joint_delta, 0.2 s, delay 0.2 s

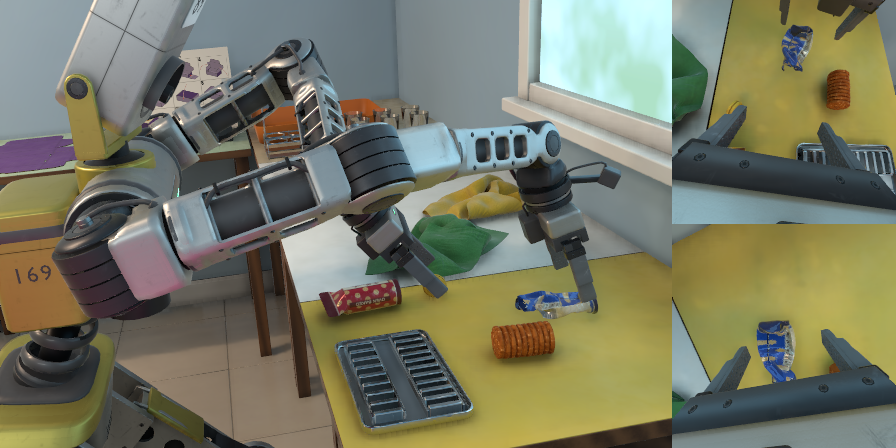R joints 106 3 -125 43 -66 67 43, 654 -91 69, 31 -4 -95, -13 -99 0, 100. L joints 116 8 -112 110 66 -68 102, 458 -40 82, 63 -9 -77, -14 -99 1, 100. Torso joints 237. Base. Camera 194 -941 514, 13 93 -35, 98 -17 -7

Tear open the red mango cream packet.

R511502504503503510499500 B500500500
